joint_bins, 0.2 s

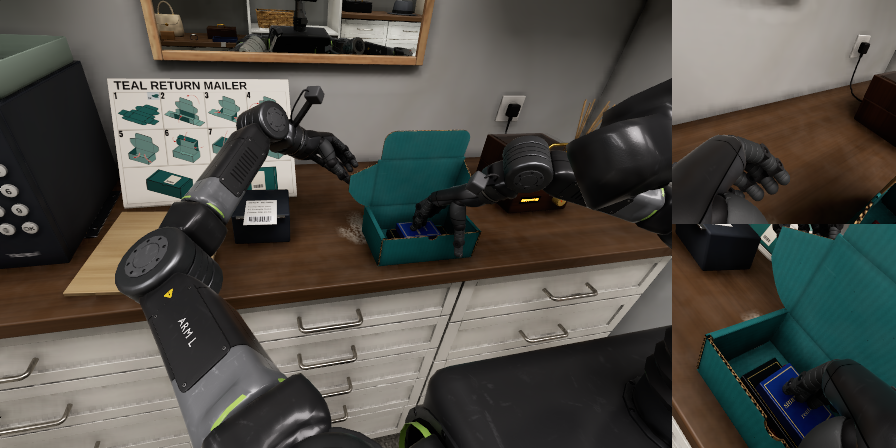R joints 97 46 -78 114 75 -72 48, 485 -99 63, -9 11 -99, 91 41 -4, 96, tips 15 -9 124, 21 101 126, 4 102 124, -12 103 122, -28 102 103. L joints 90 29 -60 65 104 -62 25, 636 53 146, -26 -69 -68, -94 35 0, 56, tips 15 -12 125, 21 -84 125, 4 -83 125, -12 -84 122, -27 -85 109. Torso joints 216. Base. Camera -16 251 485, 79 -21 -58, -22 -97 6

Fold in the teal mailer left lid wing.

128 128 128 128 128 128 128 255 128 128 128 128 128 128 128 128 128 128 128 128 128 128 128 124 138 126 151 131 138 142 153 128 128 128 128 128 128 128 128 128 128 128 128 128 128 128 127 128 128 128
